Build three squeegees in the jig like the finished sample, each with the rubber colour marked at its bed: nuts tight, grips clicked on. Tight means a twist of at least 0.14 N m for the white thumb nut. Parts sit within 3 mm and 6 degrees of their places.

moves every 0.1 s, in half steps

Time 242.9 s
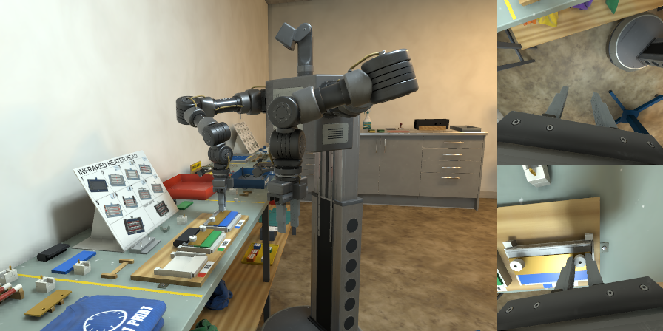C511 R473607568500600500517500598020e437511609 L526585457500600500566500576044e580492442

R500502500500608500500e502500496
R500502500500608500500e503492493
R500502500500610500500
R500502500500610500500
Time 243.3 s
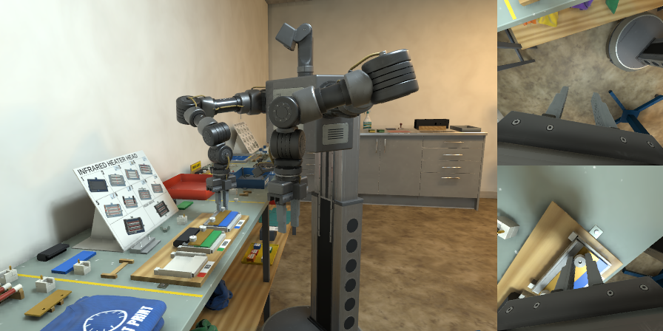C511 R473607568500600500581500558020e437511609 L526585457500600500565500576044e580493442

R500502500499608502500e502500496
R500502500499608502500e504490491
R500502500500608500500
R500502500500604500500e497510505
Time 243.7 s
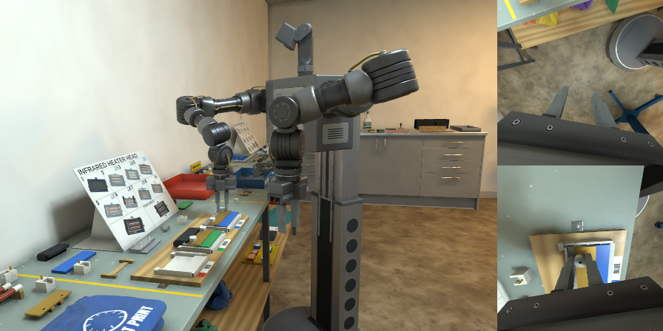C511 R473607568500600500599500486020e437512609 L526585457500600500565500576044e580492442

R500502500500592500500
R500502500500570500514
R500502500500520500509
R500502500500470500500
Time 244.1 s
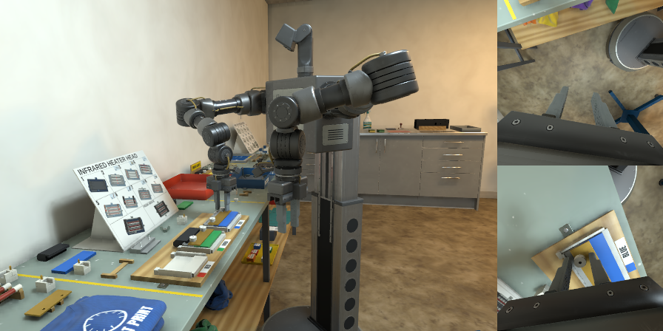C511 R473607568500600500589500454033e437514610 L526584457500600500566500576044e580493442

R500500500500426500500
R500498500500400500500e502478492
R500500500500390500500
R500500500500388500500
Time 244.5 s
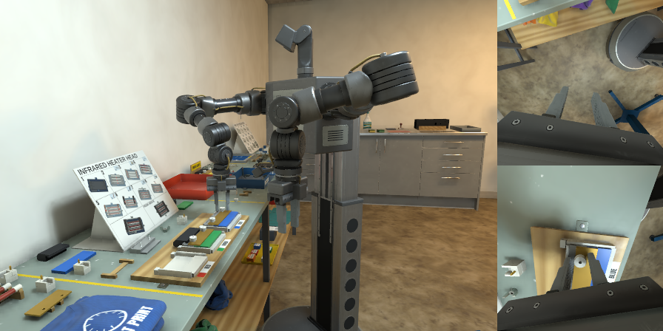C511 R473607568500600500598500522029e437511608 L526585457500600500566500576044e580494442

R502498501500388500500
R499498502500388500500e504478491 Le498500499
R500500500500388500500
R500500500500390500500
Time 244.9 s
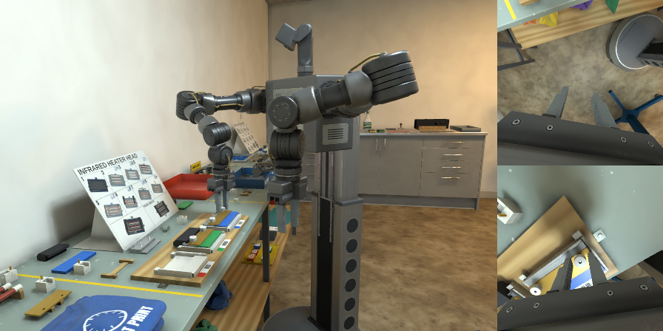C511 R473607568500600500552500585029e438507607 L526585457500600500565500576044e580493442

R500500500500390500500e504482491
R500498500500390500500
R500500500500388500500
R500500500500386500500e503480493
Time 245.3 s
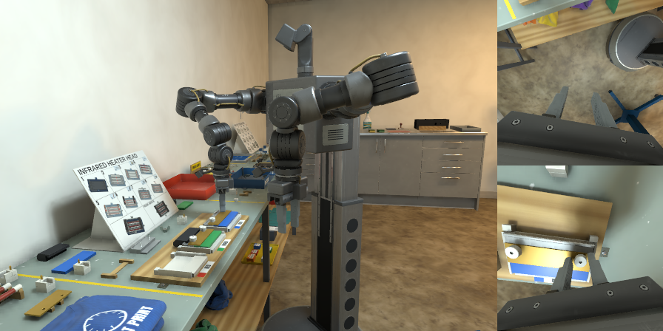C511 R473607568500600500475500597029e439503605 L526585457500600500566500576044e580494442

R499500502500388500500
R502500501500388500500e508480488
R502500501500388500500
R500498500498388499500
